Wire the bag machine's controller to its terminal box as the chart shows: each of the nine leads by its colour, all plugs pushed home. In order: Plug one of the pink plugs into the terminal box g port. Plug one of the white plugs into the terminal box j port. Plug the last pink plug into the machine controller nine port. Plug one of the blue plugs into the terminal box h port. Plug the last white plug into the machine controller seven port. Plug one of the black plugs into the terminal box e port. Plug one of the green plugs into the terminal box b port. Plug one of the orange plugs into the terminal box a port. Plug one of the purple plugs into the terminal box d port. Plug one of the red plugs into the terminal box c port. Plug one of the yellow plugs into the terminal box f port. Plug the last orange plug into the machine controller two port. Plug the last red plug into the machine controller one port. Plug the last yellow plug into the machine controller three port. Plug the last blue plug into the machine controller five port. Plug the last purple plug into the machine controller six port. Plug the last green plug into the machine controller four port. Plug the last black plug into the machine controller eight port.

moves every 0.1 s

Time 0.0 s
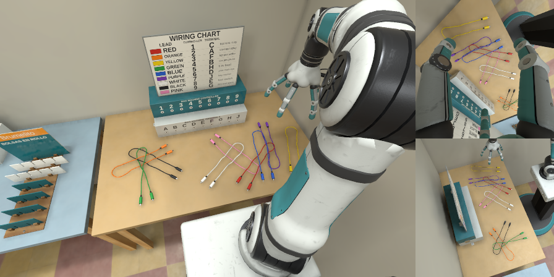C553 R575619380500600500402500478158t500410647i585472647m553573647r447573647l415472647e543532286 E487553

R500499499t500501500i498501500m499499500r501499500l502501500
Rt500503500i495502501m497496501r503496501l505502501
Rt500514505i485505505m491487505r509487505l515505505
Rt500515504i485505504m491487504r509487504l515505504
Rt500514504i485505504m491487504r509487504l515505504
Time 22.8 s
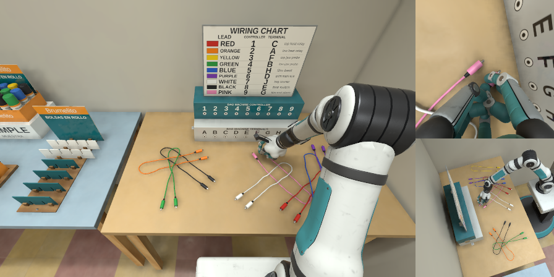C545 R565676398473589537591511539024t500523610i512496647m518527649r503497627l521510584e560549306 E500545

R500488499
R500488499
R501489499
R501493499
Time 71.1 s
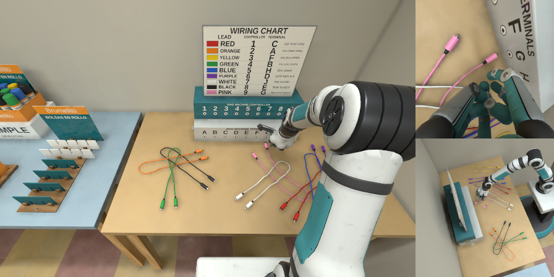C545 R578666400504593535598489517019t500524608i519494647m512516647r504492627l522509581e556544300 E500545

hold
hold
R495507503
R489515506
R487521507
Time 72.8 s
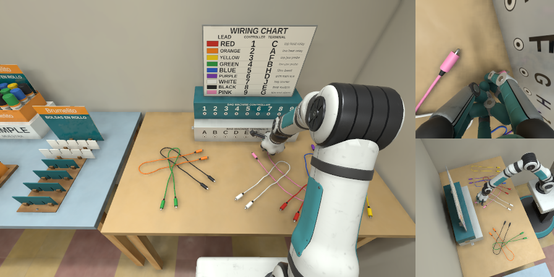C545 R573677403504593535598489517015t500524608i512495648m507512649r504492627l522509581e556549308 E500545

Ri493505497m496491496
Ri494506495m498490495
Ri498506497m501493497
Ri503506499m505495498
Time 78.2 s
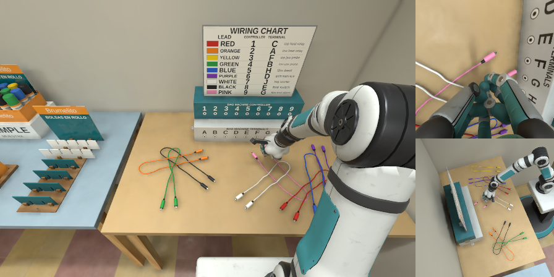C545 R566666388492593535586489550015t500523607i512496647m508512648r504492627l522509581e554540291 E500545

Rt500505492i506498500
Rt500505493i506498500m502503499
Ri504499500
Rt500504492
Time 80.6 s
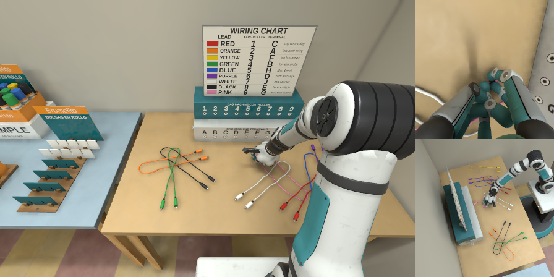C545 R559678388489593534582489556019t500524609i519494647m511516647r504493628l521509579e553544300 E500545

Rt500504493i498501500m499498500l500499505
Ri498501500m499498500
Rt500503495i498501500
Ri498501500m499498500
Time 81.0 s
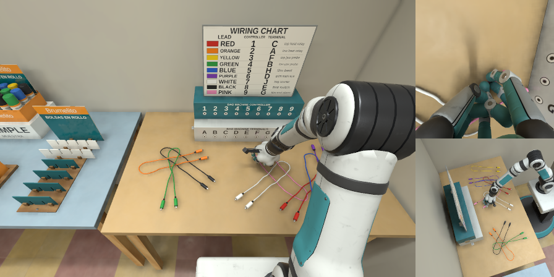C545 R559678388489593534582489556018t500525608i516495647m511515647r504493628l521509579e553544300 E500545

Ri498500500m499498500
Ri497500500
R501500499m499498500
R501500499500499500500m499498500
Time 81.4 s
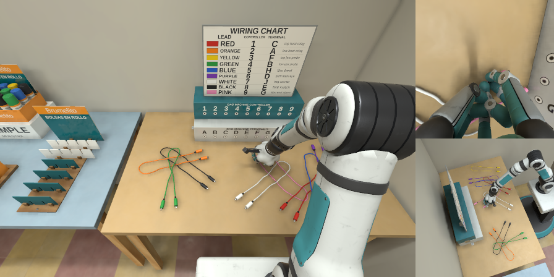C545 R559678388489593534582489556017t500524609i515495648m510514648r504493628l522509579e553544300 E500545

Ri498501500m499498500
Rt500504493m499498500
Rm499497500
R500499499t500503495m499497499
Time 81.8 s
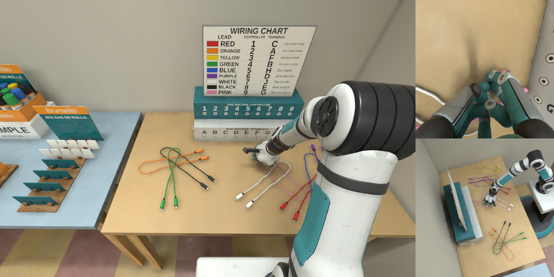C545 R559678388489593534581489557017t500525608i515494648m509513649r504493628l521509579e554544300 E500545

R500497499m498495498
R500493499
R501490499i498501500m498494497
R501490499m498496498
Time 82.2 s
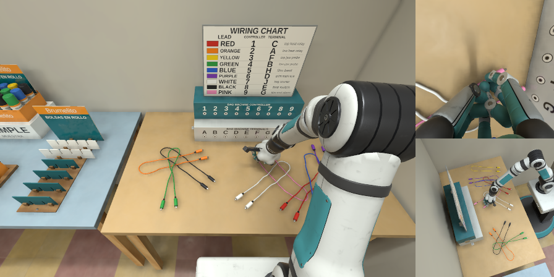C545 R559675388489593534581489557014t500525609i514495648m508509647r504493628l522509579e553543298 E500545

R501491499m499500500
R500494499
hold
Rt500502496r503497496
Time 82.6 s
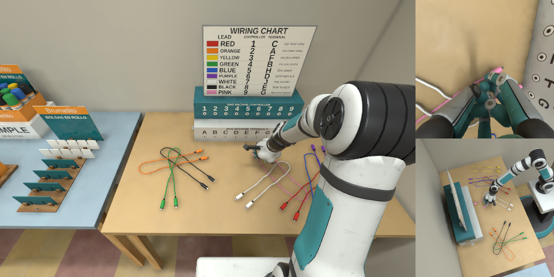C545 R559673388489593534581489557013t500524608i513495648m507509647r504493629l522510580e553542296 E500545

Rm501501500l500499505
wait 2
Rt500503495
hold
Ri503500500m501502500
hold
Rt500502496m501502500
Ri502499500m502502500
Ri502499500
Ri502499500m502502500
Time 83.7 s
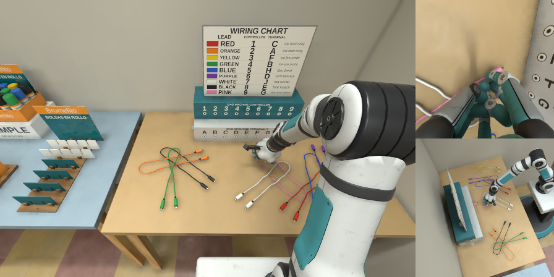C545 R559673388489593534581489557016t500524608i516494648m509513646r504493629l522510580e553542296 E500545

Rt500503495i502499500m501502500
Ri502500500m501502500
Ri502500500m501502500
Ri502500500m502502500
Ri502499500m502502500r503497496
Ri502499500
Rt500504492r503497496
R501500499t500504493l500499505
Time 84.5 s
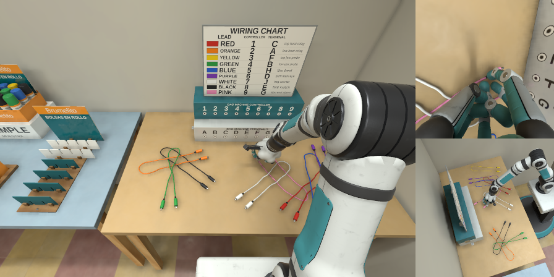C545 R559673388489593534581489557019t500525608i520493648m512516646r504493628l522510579e553542296 E500545

R500505499500502500500t500503495i500500499
R500511499500503500500
R500511499
R500508498500502501500
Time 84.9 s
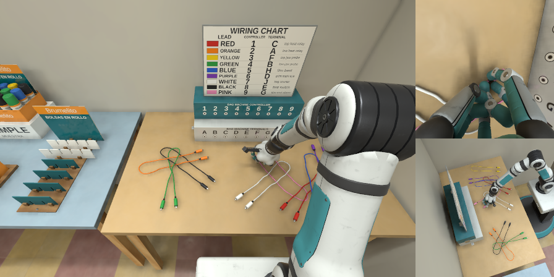C545 R559677388490594534583489555020t500525608i520494647m512516646r504493628l522510579e553543299 E500545

R500503498
hold
hold
Ri498501500m498498500
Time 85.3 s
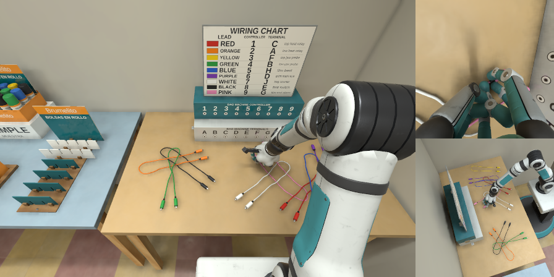C545 R559678388490593534584489554020t500524609i520494647m512516646r504493628l522509579e553544299 E500545

hold
hold
Ri498501500m499498500
Ri498501500m499498500
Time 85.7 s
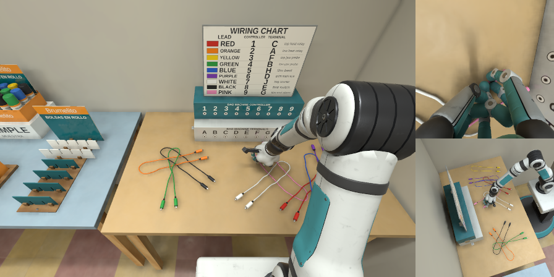C545 R559678388490593534584489554018t500525608i518494647m511515647r504493629l522510579e553544299 E500545

Ri498501500m499498500
Ri498501500
Ri498501500m499498500
Ri498501500
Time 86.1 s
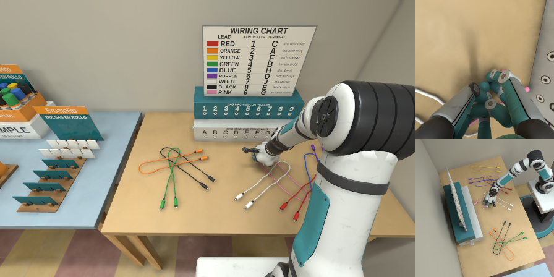C545 R559678388490593534584489554017t500524609i516495647m510514647r504493628l522509579e553544299 E500545

Ri498501500m499498500
Ri498501500m499498500
hold
Ri498502500m499498500
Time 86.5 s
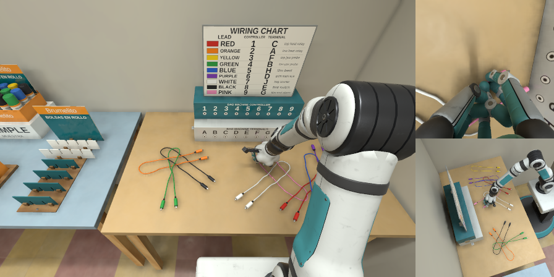C545 R559678388490593534584489554017t500525608i515495648m509513648r504493629l522510579e553544299 E500545

R500501501m499497500
R499501502
R499501502i499502500m500496499
R499501502i501501501m501498500
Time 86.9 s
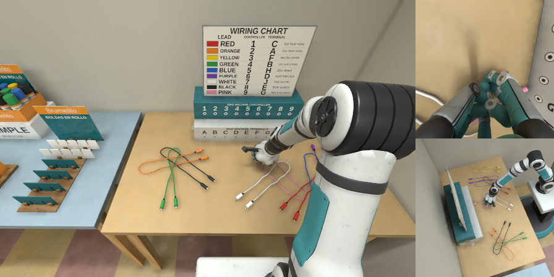C545 R559678389490593534584489554015t500525609i513494648m507512648r504493628l522509579e553544300 E500545

hold
Ri502502501m502499500
R500501500t500502496r503497496
Rl500499505
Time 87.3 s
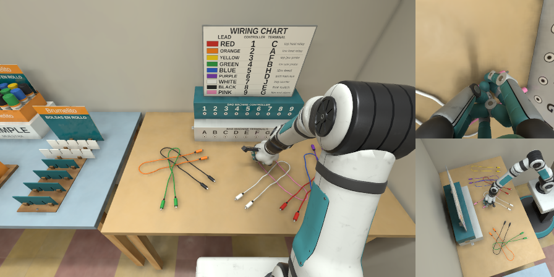C545 R559678389490593534584489554016t500525607i513494648m507513648r504493629l522510580e553544300 E500545

Ri502501501
hold
Rt500503495m501498500
R500499500
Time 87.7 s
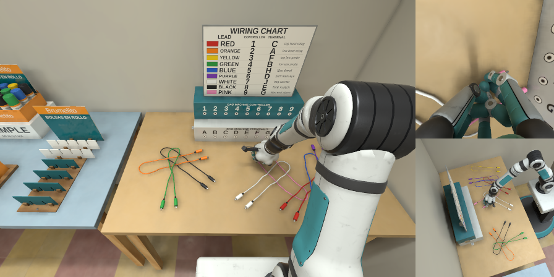C545 R559678389490593534584490554016t500524608i513495648m508513648r504493629l522510579e553544300 E500545

R500497500
R500494499i500501500
R501491499
R501490499t500502496i499501499m500498499
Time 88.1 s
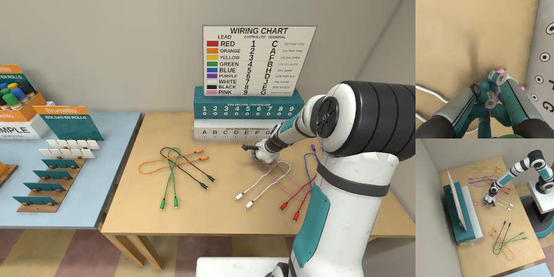C545 R559675389490593534584489554015t500525607i514495649m509511648r504493629l522510580e553543299 E500545

R501490499
hold
hold
Rt500502496
hold
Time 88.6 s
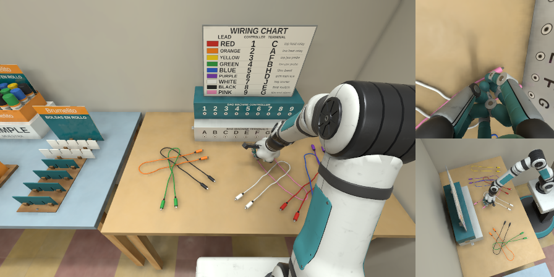C545 R559673389490593534584489554015t500524608i513495648m508510647r504493629l523510580e553542297 E500545

R500499499
Rt500503495
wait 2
R501488501497503501500
R501478501494507502500t500502496
R503481498494518506500
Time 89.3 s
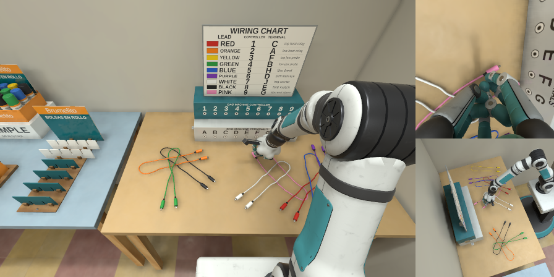C545 R559669390490595531586493550015t500525607i513495648m508510647r504493629l522510580e552542295 E500545

R503491496494529509500
R503496495496534511500
R503498495498535512500t500503495
R502498494500535513500
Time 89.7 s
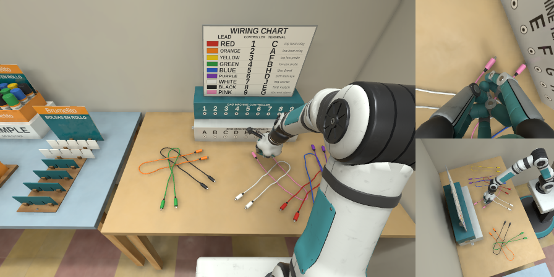C545 R560666388489595530599510504015t500524608i513495648m508510647r504493629l523510580e552541293 E500545

R501498495501535513500
R500499495502531512500
R500499497503526510500
R500498498502520509500t500502496
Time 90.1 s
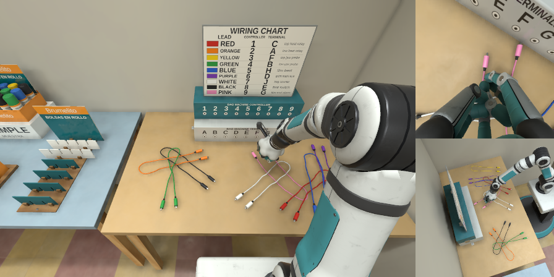C545 R560666387488592538587528459015t500525607i513495648m508510647r504493629l522510580e552539290 E500545

R500499498501513508500
hold
R501499499500501501500
Rt500503495
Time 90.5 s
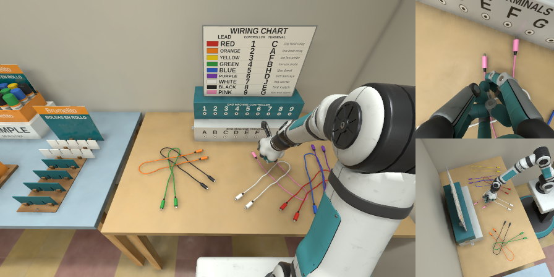C545 R560666387486591540579534450015t500525608i513495648m508510647r504493629l523510579e552539289 E500545

hold
Ri503500500m502502500r500502502
Rm501502500r498504504
Rm501502500
Rt500502496i502499500m501503500r498503503
Ri502499500r498503502
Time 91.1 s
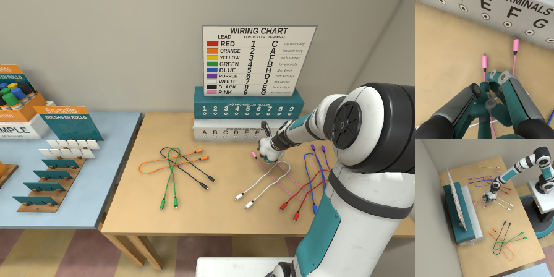C545 R560666387486591540579534450014t500524608i516495648m510513647r502496633l522510580e552539289 E500545

Ri502499500r498503502
Ri502499500m501502500r498503502l500499505
Ri502499500m501502500r498503502
Rt500503495i502499500m501502500r498503502
Ri502499500m501502500r498503502
Ri502499500m502502500r498503502
Ri502499500r498503502
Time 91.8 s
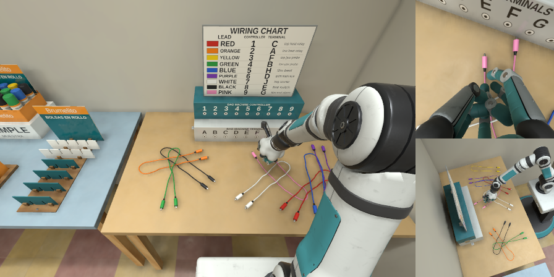C545 R560666387486591540579534450016t500524610i520493648m512517647r498502637l523510580e552539289 E500545

Rt500504494i502499500m502502500r498503502
Rt500495509i502499500m501502500r498503502
Rt500495510i502499500m501502500r498503502
Rt500497504i502499500m501502500r498503502l500499505
Rt500497502i502500500m501502500r498503501l500499505
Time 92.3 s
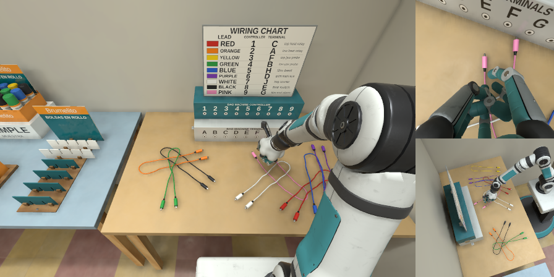C545 R560666387486591540580534450018t500520617i523492648m514519647r495506639l523509585e552539289 E500545

Rt500497502i502500500m502502500r498503501l499498504
Rt500497502i502500500r498503501l499498504
Rt500497502i502499500m502502500r498503502l499499503
Rt500497502i502499500r498503502l499499504
Rt500497502i502499500m501502500r498503502
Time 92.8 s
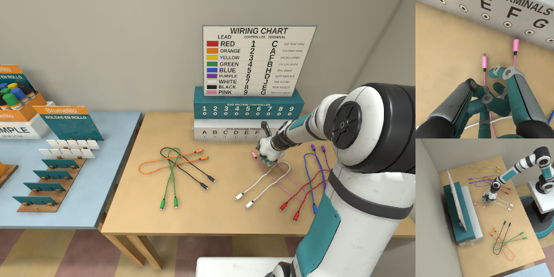C545 R560666387486591540579534450020t500516620i525492648m516521647r493510641l522507589e552539289 E500545

Rt500497502i502499500m501502500r498503501l498500503
Rt500496503i502499500m501502500r498503501l498500503
Ri502499500m501502500r498503501
Rt500497502i502500500m501502500r498503501
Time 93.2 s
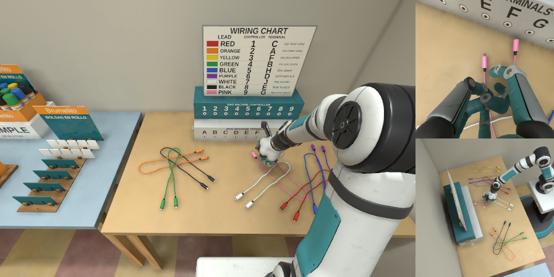C545 R560666387486591540579534450021t500511624i527491648m517523647r490513642l520507592e552539289 E500545

Rt500497502i502500500m502502500r502498500
Rt500497501i502500499r503496497
Rt500497501i502499499m502502499r503496497
Rt500497501i502499499r503496497
Rt500497501i502499499m501502499r503496497
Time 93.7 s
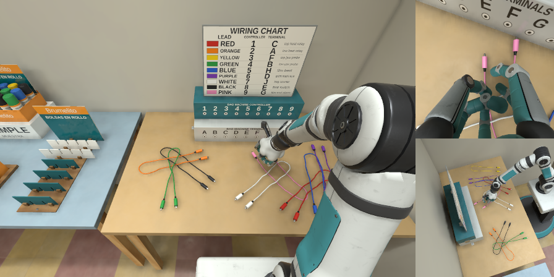C545 R560666387486591540579534450018t500507625i530490647m519526646r493510640l520507593e552539289 E500545

Rt500497501i502499499m502503500r503496497
Rt500496503i503499500r503496497
Rt500495504i503499500m502503501r503496497
Rt500494505i504499500m502503500
Rt500493506i504499500m502503500
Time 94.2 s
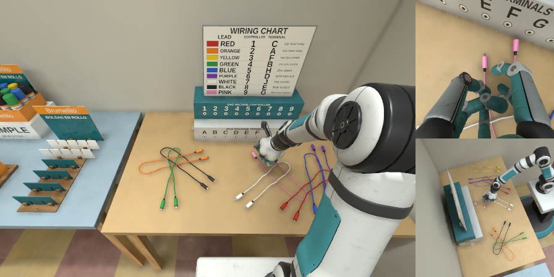C545 R560666387486591540579534450017t500504626i533489646m521529647r493507639l520507593e552539289 E500545

Rt500493508i504499500r504497497
Rt500492507
Rt500492507
Rt500492507
hold
Rt500492507
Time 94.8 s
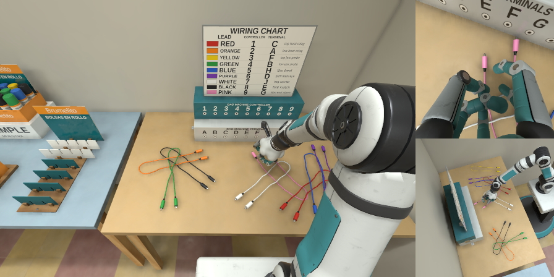C545 R560666387486591540579534450017t500501628i537488646m522531646r490505640l520507593e552539289 E500545

Rt500492507r506498497
Rt500492507r506498497
Rt500491506r505498496
Rt500491506r505497496
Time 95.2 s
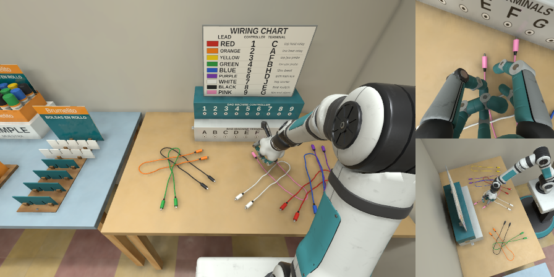C545 R560666387486591540579534450020t500492636i537488646m522531646r495505638l520507593e552539289 E500545

Rt500491506
Rt500490505r503496496
Rt500490505r503496496
Rt500490504
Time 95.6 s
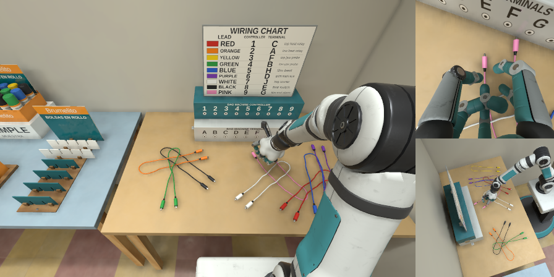C545 R560666387486591540579534450024t500480643i537488646m522531646r499501633l520507593e552539289 E500545

Rt500492503r503497496
Rt500495502r502497496
Rr502497496
Rt500499501r502497496
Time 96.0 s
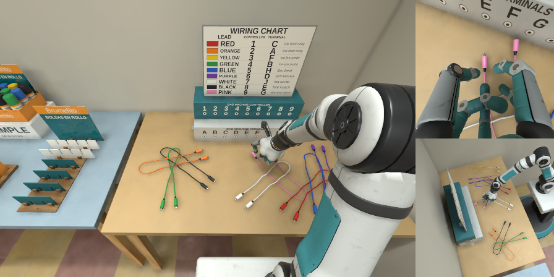C545 R560666387486591540579534450030t500472646i537488646m522531646r502498629l520507593e552539289 E500545

Rr502497496
Rr502497496
Rr502497496
Rr502497496
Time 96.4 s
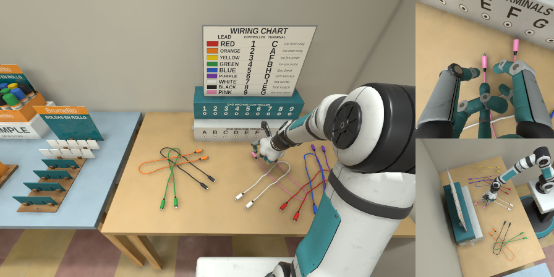C545 R560666387486591540579534450033t500472647i537488646m522531646r504494624l520507593e552539289 E500545

Rr502497496
Rr502497496
Rr502497496
Rr502497496
Rr502497496
